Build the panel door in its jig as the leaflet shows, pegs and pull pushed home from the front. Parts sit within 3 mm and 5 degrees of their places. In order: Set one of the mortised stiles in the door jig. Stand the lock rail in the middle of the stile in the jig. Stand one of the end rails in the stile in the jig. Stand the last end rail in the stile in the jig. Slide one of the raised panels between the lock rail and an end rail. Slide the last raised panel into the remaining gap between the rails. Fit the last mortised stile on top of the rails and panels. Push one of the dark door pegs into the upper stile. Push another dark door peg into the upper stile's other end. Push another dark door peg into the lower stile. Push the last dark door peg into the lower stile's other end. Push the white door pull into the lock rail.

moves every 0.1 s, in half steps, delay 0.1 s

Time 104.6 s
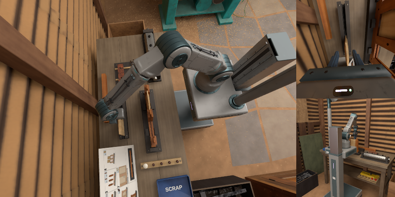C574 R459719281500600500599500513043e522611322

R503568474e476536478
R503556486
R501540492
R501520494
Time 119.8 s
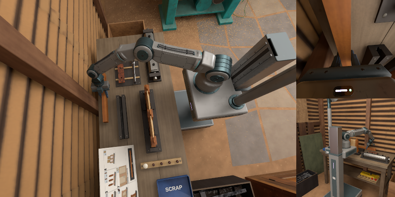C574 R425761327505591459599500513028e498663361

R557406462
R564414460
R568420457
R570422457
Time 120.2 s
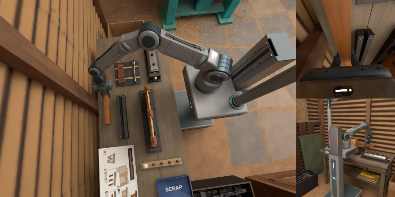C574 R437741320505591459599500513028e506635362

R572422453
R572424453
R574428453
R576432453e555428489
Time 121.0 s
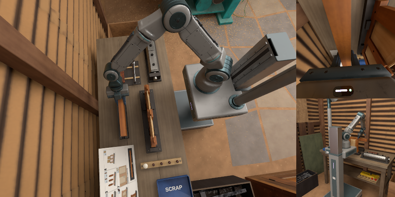C574 R466713301505591458599500513028e526606356

R578434454
R576434455
R568442459
R555452467
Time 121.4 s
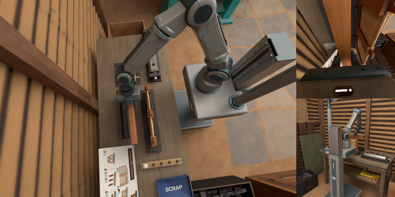C574 R482700292505591458599500513028e541594350

R536466478
R519480488500500500500
R508492495
hold
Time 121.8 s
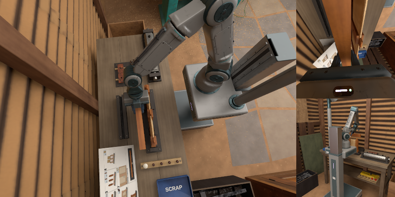C574 R490692287505591458599500513028e550589347

hold
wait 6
R500500500
hold
hold
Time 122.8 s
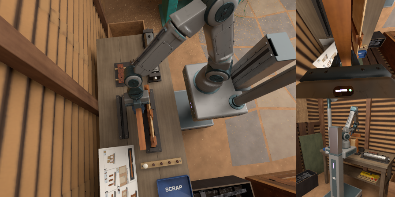C574 R491692286505591458599500513028e550589347

hold
R526500503
R551502507
R565500510500502500500e550480499
R563502508
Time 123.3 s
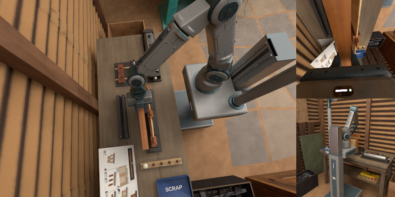C574 R495693287505591458599500513028e554587346

R541506506
R522510502
R506514501
R502518502
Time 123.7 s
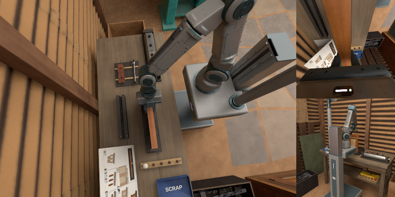C574 R505694288505591458599500512028e561585346

R500518502
R500518500
R500522500
R500524500
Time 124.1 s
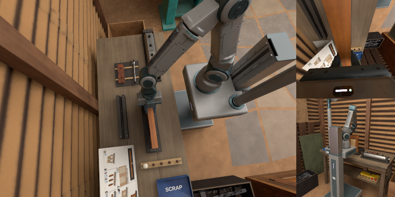C574 R505699288505591459599500512028e557586347

R500522500
R500518500
R500516500
R500512500
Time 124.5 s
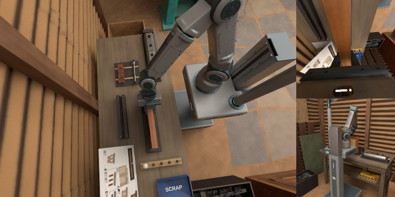C574 R505703288505591459599500512028e553588348

hold
hold
hold
R500504498502500500518
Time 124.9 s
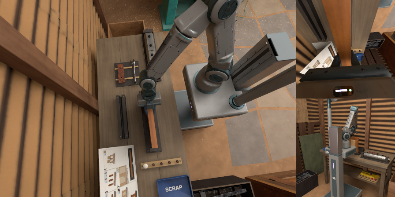C574 R505704288505591458599500512028e552588348

hold
hold
R500500500500500500500
hold
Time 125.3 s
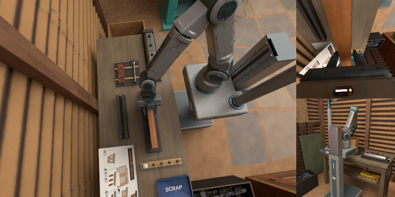C574 R505705288506591459599500512046e552588348

hold
hold
R500476502500500500488
R500450502
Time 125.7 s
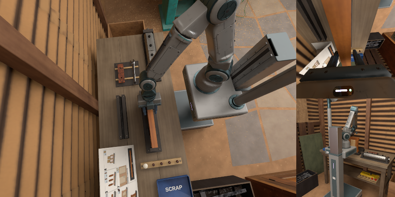C574 R505705288506591459599500513044e552588348

R502430500
R502428498
R500452500
R500480500
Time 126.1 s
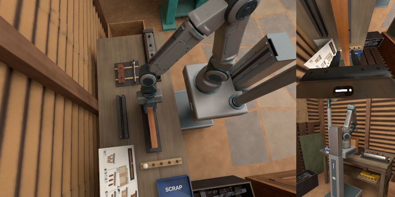C574 R505691288505591459599500513034e563584345

hold
hold
B500500499
B496500494
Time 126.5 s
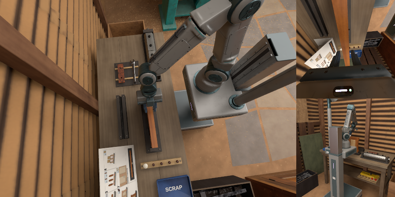C574 R505690288506591458599500513034e565584344

B488500483
R502500502 B478501471
R502498504 B469501462
B462501455
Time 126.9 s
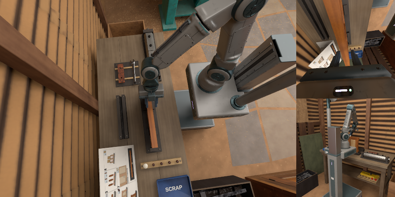C574 R507690296503591458600500505034e569584347

B455502446
R502500502 B450502435
B445503427
B442504422
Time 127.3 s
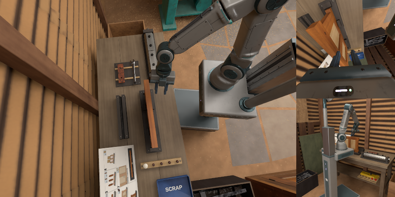C574 R520690314496591458599500489034e588584354

B441504418
R500500500 B441504420
B442504422
B445504424
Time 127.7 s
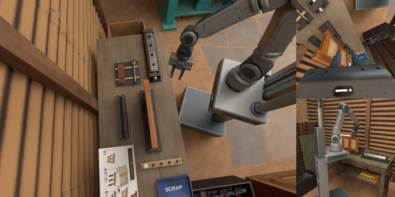C574 R543690338485591461593500463034e622584358

B449503430
B455503438
B461502447
R499500499 B469502457
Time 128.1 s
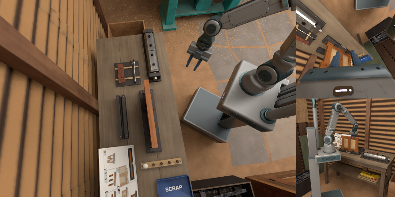C574 R563690350478591464584500446034e645584355

B477501471
B486501482
B494501494
R499500499 B498501506
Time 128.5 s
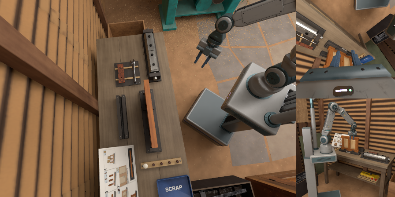C574 R570690353476591466581500441034e652584353

B496501518
B492500532
B488500546
R500500497 B485500559
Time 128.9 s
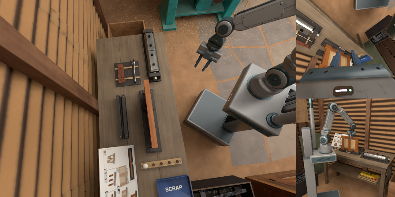C574 R571690345478591464584500446034e652584351

B483500569
B481499578
B480499585
B479499588
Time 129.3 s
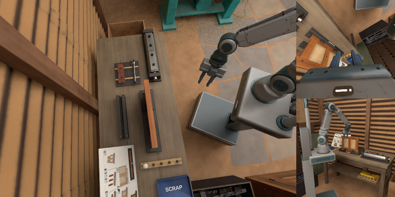C574 R575690317486591461594500465034e654584340

R502500499 B479498588
B479498587
B480498582
B482499573
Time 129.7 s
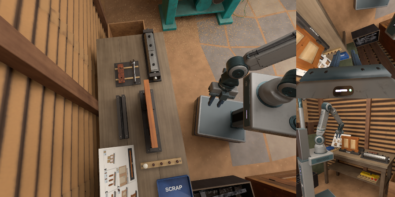C574 R586690292494591459599500485034e658584332

R499500503 B484499563
B487499552
B490499540
B494500525
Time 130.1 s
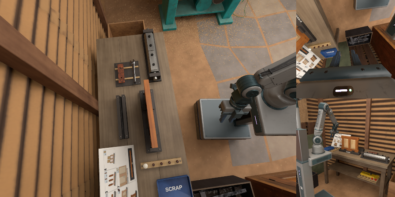C574 R598690273501591458600500503034e663584323

R496500503 B497500510
hold
hold
hold
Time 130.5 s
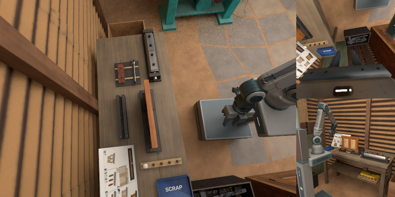C574 R600690271502591458600500505034e663584322

hold
hold
hold
hold
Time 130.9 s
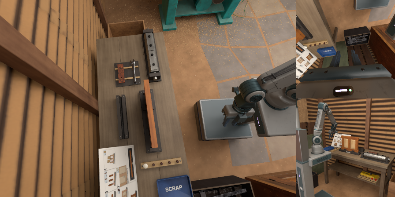C574 R599690271502591458600500505034e663584322

R483518485486498500500
R466536467474496503500
R450554456466496502500
R444560449466496502500
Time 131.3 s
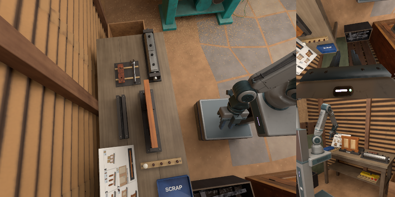C574 R595695267502585448600501506034e656586327

R442566445467496500500
R440568446471496499500
R440570446477496498500
R442570445481496497500
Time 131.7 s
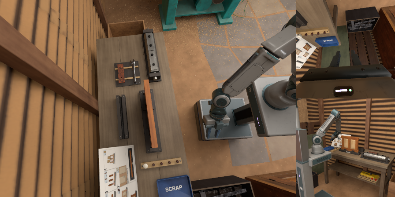C574 R583709256505572431600502509034e631603339

R440572448484498499500
R438572450486498499500
R441572452487498498500e429606490
R440572450487498498500
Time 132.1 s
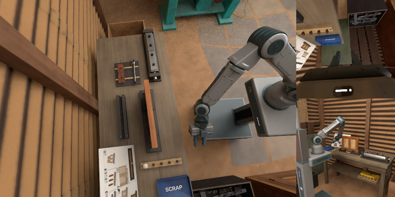C574 R569725244508563423599501512034e608630339

R438572450487500498500
R439572452490500500500
R440572450492500499500
R441570452492500499500
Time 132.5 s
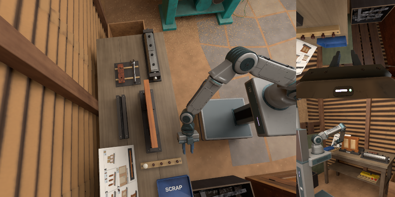C574 R557740234510557418599500512034e598651332

R446562459494500499500
R456550467
R471532477498500500500
R485518486
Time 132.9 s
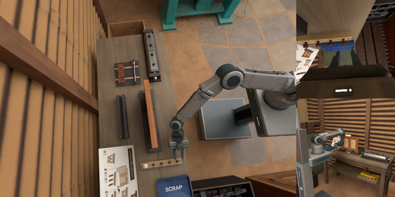C574 R548751227511555417599500513034e594664324

R493506495
R498502500
hold
hold
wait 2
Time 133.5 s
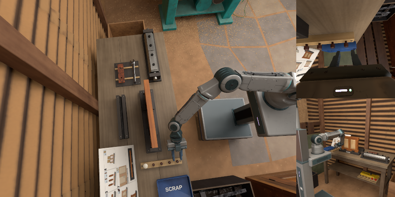C574 R547752226511554417599500513034e594667321

hold
R503508485
R507518472
R509524472502500500500
R505522485
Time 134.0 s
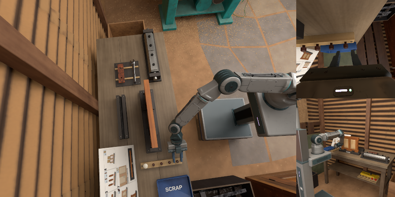C574 R548755222511554417599500513034e594669319

R501520496
R500516500
R500508500
hold
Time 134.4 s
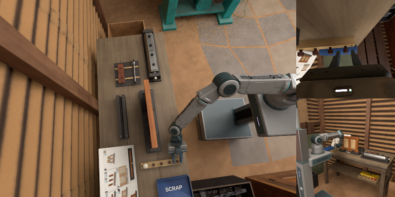C574 R548759221511555417599500513034e593672317

hold
R500500500500500500466
hold
hold
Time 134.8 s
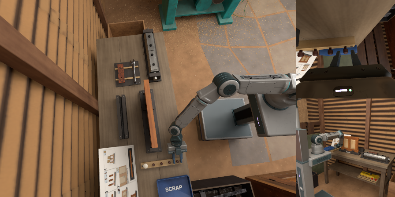C574 R548759221511555417599500513018e593672317

hold
hold
hold
R500470500
R500440502500498502500
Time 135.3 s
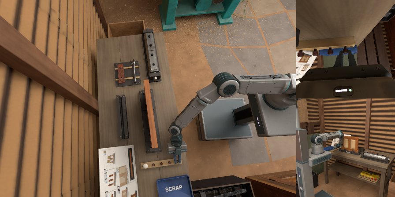C574 R548757221511555417599500513015e593671317

R498428511510492508500
R498442521517484517500
R493454532520482523500
R490462545519482527500
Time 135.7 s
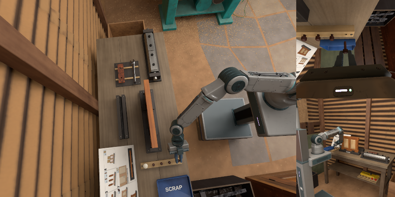C574 R548745224511562422598507520015e595659317

R485466555518482531500
R482468558516482532500
R482472560516482532500
R483474562518482531500
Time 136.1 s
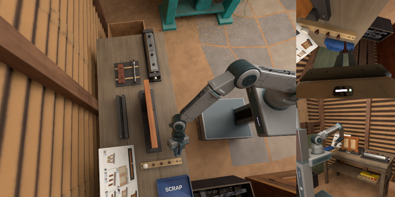C574 R544738236505574433589527536015e599643319

R481474566518482531500
R482474568517480529500e519458525
R482476570517480529500
R480476571517480529500
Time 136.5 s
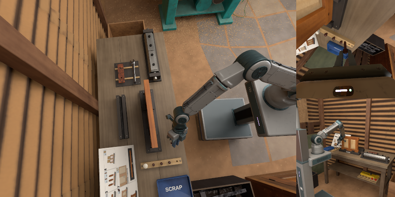C574 R541733248497581441578539549015e602636323

R482476572519480529500
R480476573521480527500
R480476573521480525500
R481476575523480524500
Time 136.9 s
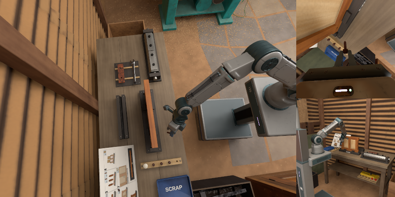C574 R536728263488587452561545565015e607628327

R481476576523478524500
R481474575525478524500
R479476577524478522500
R479474575524478520500
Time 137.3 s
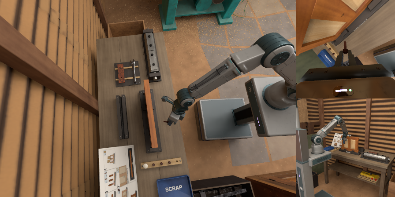C574 R532723279479591464542542581015e611621329

R479474577526478520500
R479474579526478520500
R479474577526476520500
R479472579526476518500
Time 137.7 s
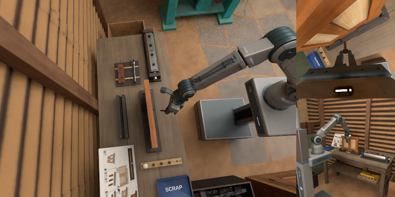C574 R528718295470592476522531592015e616616331

R477472579526476520500
R477470579526478520500
R476470580524478522500e519488525
R476470580522480522500
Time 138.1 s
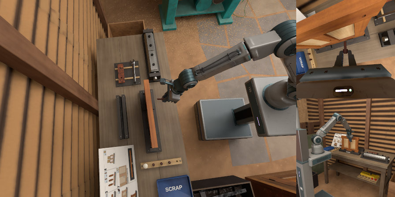C574 R522711313459590488500513599015e620611335

R476472573518482523500
R480476558516486520500
R487484539511490514500
R492490524506494509500
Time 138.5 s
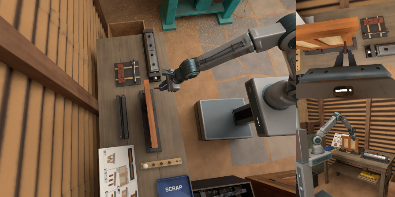C574 R519706325448585493489502599015e623610340

hold
R498498502
hold
hold
hold
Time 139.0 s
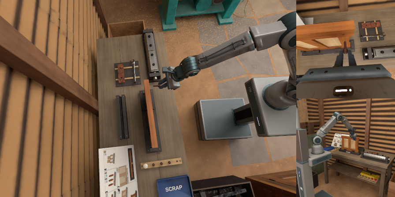C574 R518705327446584493487500599015e624610341

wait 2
R489494496500496500509
R479490494498492500500
R477494494
R481500497500498500509
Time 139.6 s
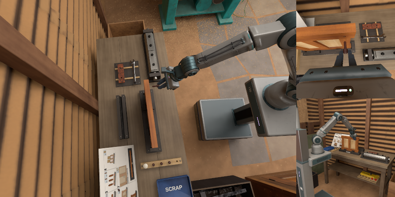C574 R516704326446584491485500599016e623611342

R485500497
R486498499
R484500501500500500509
R482500499
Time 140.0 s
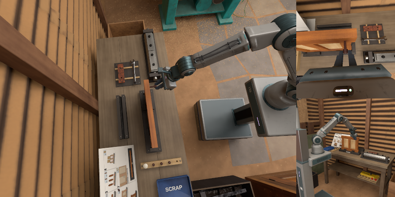C574 R512704326446584491484500599016e621613342

R479500496
R477500496
R479500498
R482500499
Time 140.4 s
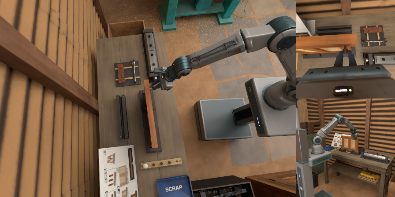C574 R508704325447584491484500599016e618616342

hold
hold
hold
R500498500500500500512
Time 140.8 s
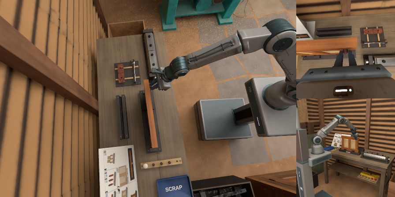C574 R506704325446584491484500599016e617618342

hold
hold
hold
R504500499
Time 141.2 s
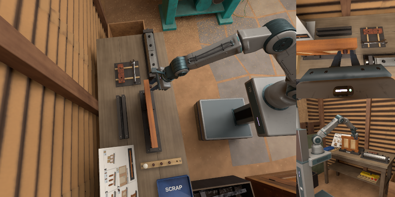C574 R506704325446584491484500599028e617618342

R519500503
R533500504
R529500505
hold
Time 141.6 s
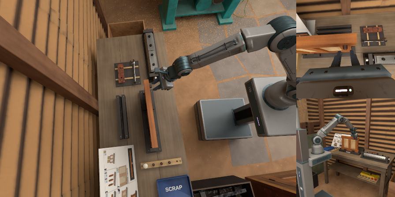C574 R510704325446584491484500599028e619616342

hold
hold
R502498500500500500479
hold
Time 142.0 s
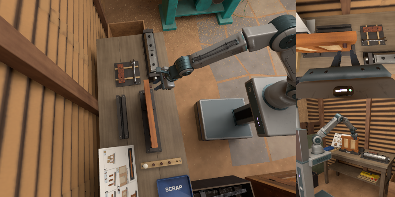C574 R511704326446584491484500599027e620614342

R500500500
hold
R494500499
R486500499
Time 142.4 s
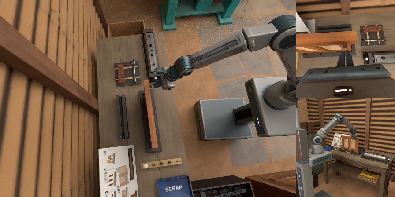C574 R510704326446584491484500599004e620615342

R485500497
R491500497
R500500500
R507500503
